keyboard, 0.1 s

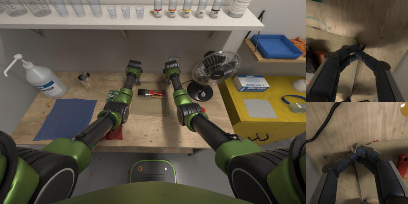R 123 742 657, 1 100 0, -6 0 -100, 0, tips 0 -6 144, 12 6 145, -12 4 146. L -119 743 663, 1 100 0, -4 0 100, 0, tips 0 5 145, 12 -5 147, -12 -4 147. Base. Head 0 58. Camera 1677, 0 85 53, 100 0 0

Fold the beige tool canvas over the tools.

R> r3 s1 L> r3 s1
